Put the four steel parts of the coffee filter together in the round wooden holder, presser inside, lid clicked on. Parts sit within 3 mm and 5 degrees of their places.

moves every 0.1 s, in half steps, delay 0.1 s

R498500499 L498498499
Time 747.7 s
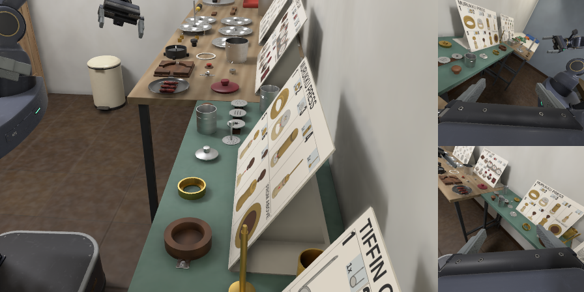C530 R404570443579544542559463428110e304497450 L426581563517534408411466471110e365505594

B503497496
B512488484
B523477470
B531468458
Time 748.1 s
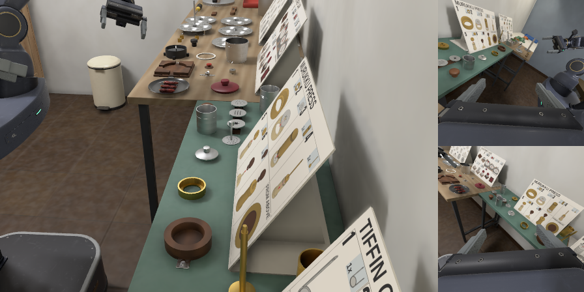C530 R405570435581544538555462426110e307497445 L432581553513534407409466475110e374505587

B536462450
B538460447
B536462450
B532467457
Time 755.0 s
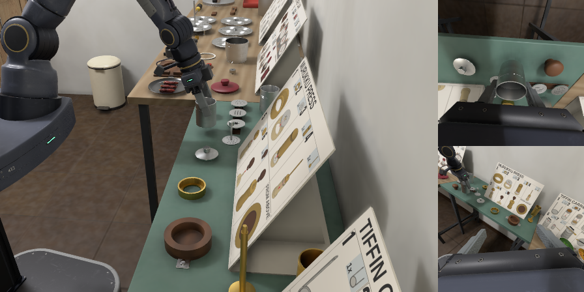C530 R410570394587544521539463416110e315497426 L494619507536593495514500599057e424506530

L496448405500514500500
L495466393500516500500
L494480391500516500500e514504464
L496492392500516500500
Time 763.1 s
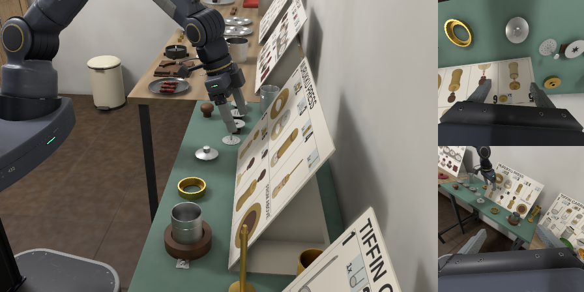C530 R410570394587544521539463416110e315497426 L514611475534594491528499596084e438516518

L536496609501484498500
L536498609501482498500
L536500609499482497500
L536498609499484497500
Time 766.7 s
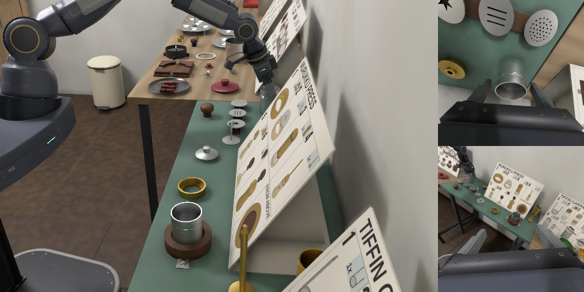C530 R410570394587544521539463416110e315497426 L542627543540592503493500600084e448539542

hold
L498498499499500497460
L498498499498500499460
L498498499500500500490
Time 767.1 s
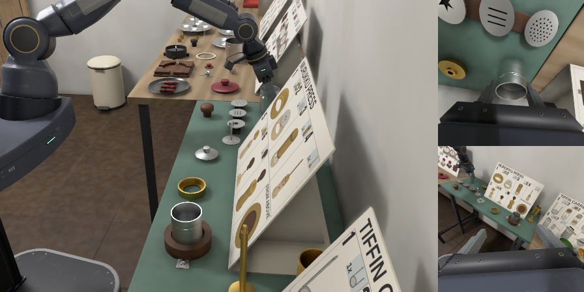C530 R410570394587544521539463416110e315497426 L542627543540592502493500600057e448538542

L498498499500500500490
L498498499500500500490
hold
L498486499
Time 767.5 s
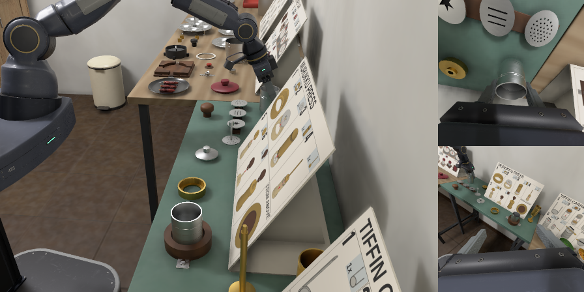C530 R410570394587544521539463416110e315497426 L542627543540592502493500600057e448538542

L496462495
L489438478501502498500
L478426452500506500500
L467428429500510500500
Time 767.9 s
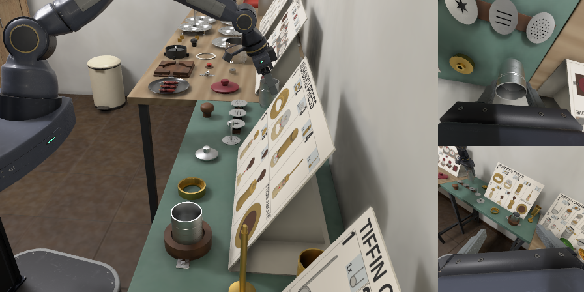C530 R410570394587544521539463416110e315497426 L541618540540591502494500600057e446534541

L462436413500514500500
L459450406500516500500
L458460403499516502500
L458468399500516500500
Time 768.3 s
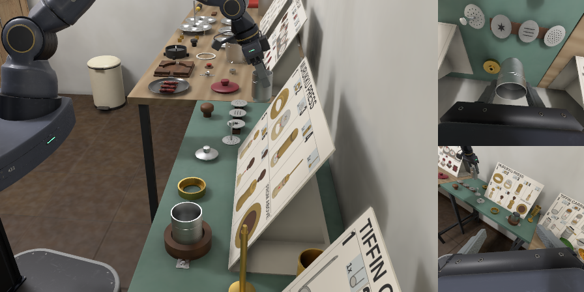C530 R410570394587544521539463416110e315497426 L532605518540592497506500600057e438519535

L456476398500516500500e482474475
L457482396500516500500e486480475
L458486395500518500500
L458488395500518500500
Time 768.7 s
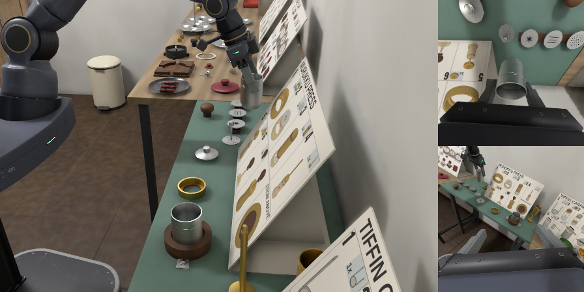C530 R410570394587544521539463416110e315497426 L524601499540591493517500599057e435515530

L457490392499518502500
L460492395499516502500
L461494394500516500500
L461492394500516500500
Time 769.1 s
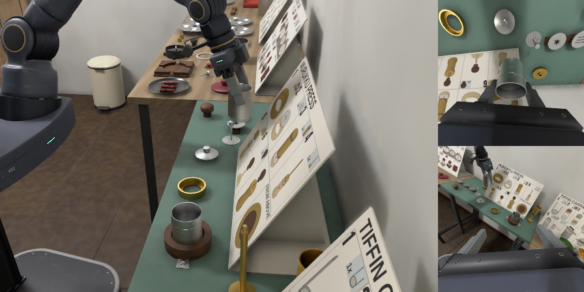C530 R410570394587544521539463416110e315497426 L515600476538592488529500596057e434512522

L460492391498516499500
L463494395498516499500
L462496392500518500500
L464496396500516500500
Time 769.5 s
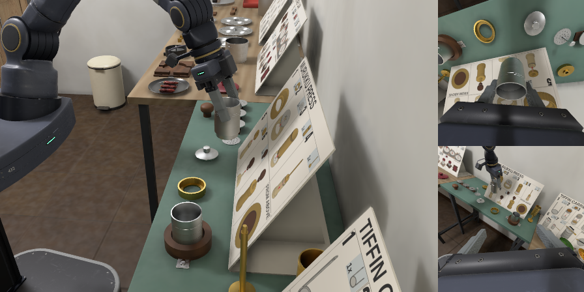C530 R410570394587544521539463416110e315497426 L507599449536592483542500591057e434512509

L462498392500516500500
L463498395500516500500
L464498393498516499500e509522444
L465498394498516499500
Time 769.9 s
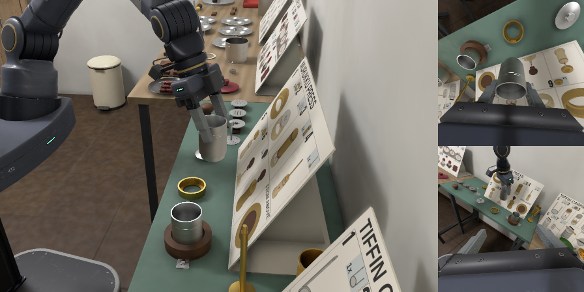C530 R410570394587544521539463416110e315497426 L499599426534592479553500585057e435516497

L464496391498518499500
L465494398500516500500
L466494401500516500500
L472502420498512499500
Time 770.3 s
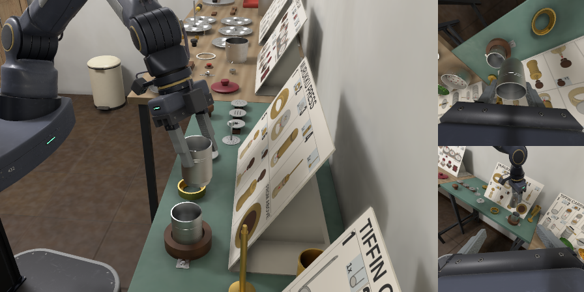C530 R410570394587544521539463416110e315497426 L492598403531592475563500578057e435522483

L481512445498506499500
L492512473
hold
L497498501
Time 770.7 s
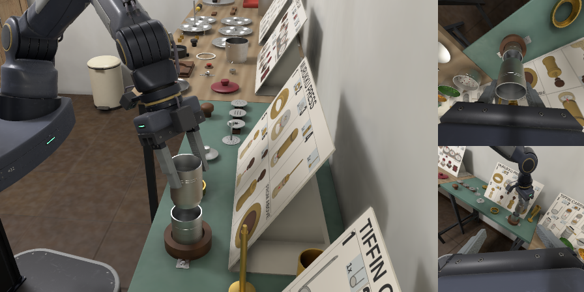C530 R410570394587544521539463416110e315497426 L489601395530592474565500576057e434526477

hold
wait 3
L499498506
hold
hold
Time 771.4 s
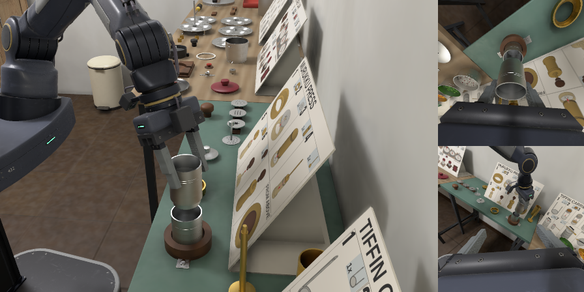C530 R410570394587544521539463416110e315497426 L489600395530592474565500576057e434526477

hold
L496510503
L495522504502500501500
L498526504
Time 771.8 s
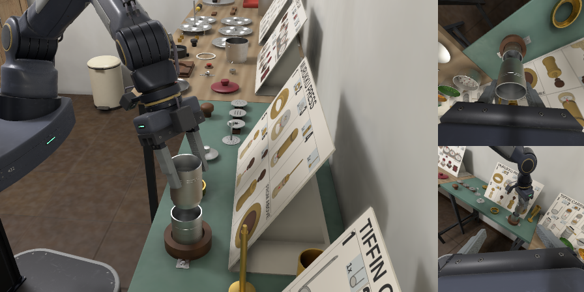C530 R410570394587544521539463416110e315497426 L489602396530592474565500576057e435526477

L499520502
hold
L496502503
hold
